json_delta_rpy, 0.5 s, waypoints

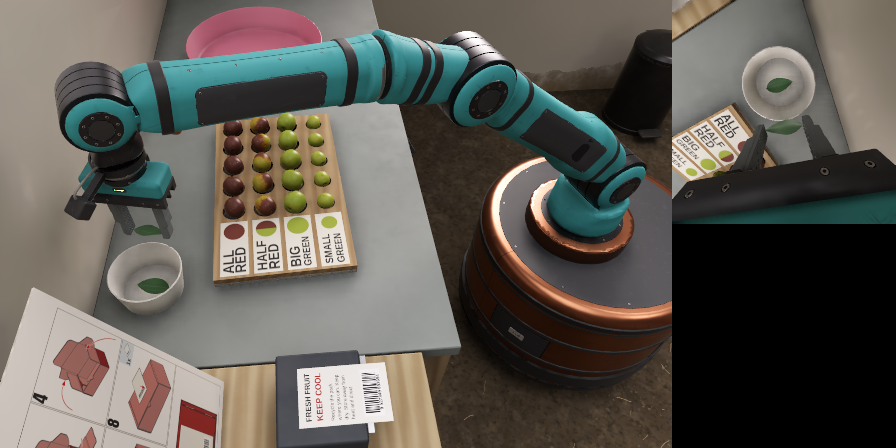R 983 388 102, 0 0 -100, 99 -13 0, 50. Camera 703 902 721, -1 -64 -77, -100 1 0

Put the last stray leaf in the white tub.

{"arm": {"position": {"x": 7.5, "y": 44.9, "z": -71.2}, "rotation": {"roll": 0.3, "pitch": 0.0, "yaw": 0.2}, "grip": 0.44}}
